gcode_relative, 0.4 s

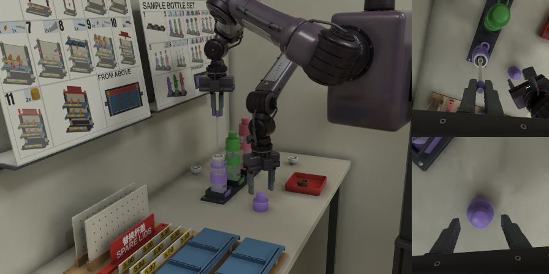R 384 5 74, 0 0 -100, -46 -89 0, 63. L 556 7 307, 0 0 -100, -89 -45 0, 11. Base. Camera -309 1111 632, 61 -74 -28, -77 -63 -3

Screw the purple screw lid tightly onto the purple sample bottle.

T1 G91 G1 X0.7 Y0.6 Z-45.3
T2 G91 G1 X-0.4 Y0.0 Z-13.3 A0.0 B0.0 C0.0 S8.6
